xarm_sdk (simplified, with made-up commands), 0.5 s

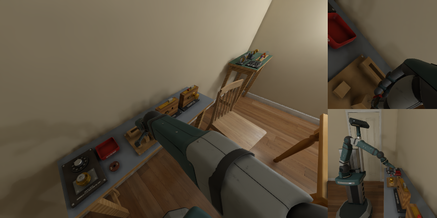R 137 566 87, 14 1 -99, -4 100 0, 3, tips 15 38 124, 21 57 125, 4 55 125. Base. Head 50 43. Camera -7 237 586, 47 56 -68, 77 -64 0
arm.set_servo_cartesian([137.3, 566.0, 86.9, 179.9, 8.1, -177.9])
arm.set_gripper_position(30)
arm.move_thumb(15.5, 37.5, 124.3)
arm.move_index(21.1, 57.0, 125.3)
arm.move_middle(3.7, 54.8, 125.5)
base.move(0.0, 0.0, 0.0)
head.move(49.9, 43.0)

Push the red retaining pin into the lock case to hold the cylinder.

arm.set_servo_cartesian([137.3, 566.0, 104.7, 179.9, 8.1, -177.9])
arm.set_gripper_position(1)
arm.move_thumb(16.2, 49.0, 121.0)
arm.move_index(20.5, 51.9, 123.8)
arm.move_middle(4.8, 50.7, 124.0)
base.move(-0.1, 0.0, 0.0)
head.move(49.8, 43.0)
